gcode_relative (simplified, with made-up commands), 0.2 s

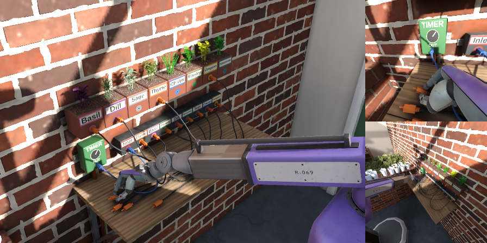R 751 307 16, 7 66 -75, 99 -14 -3, 0, tips 15 39 121, 16 63 122, 7 32 71, -8 28 65, -16 31 57. Base. Camera -27 817 878, 58 -62 -53, -73 -68 0

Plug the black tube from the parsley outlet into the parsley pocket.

G91 G1 X-0.3 Y0.1 Z3.0 A1.2 B-0.2 C0.2 S0.0
